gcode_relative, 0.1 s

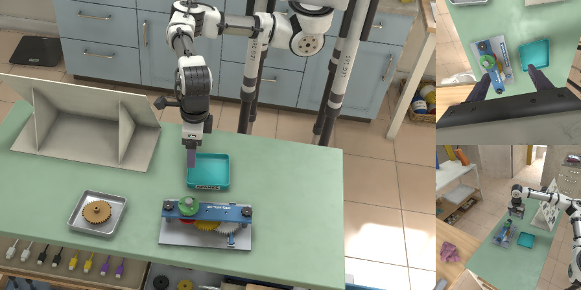R 706 -224 1070, 0 -1 -100, -99 -17 0, 80. Base. Camera 1568 -23 2008, -69 -11 -72, -22 97 6

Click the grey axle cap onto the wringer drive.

G91 G1 X-5.1 Y-0.7 Z3.0
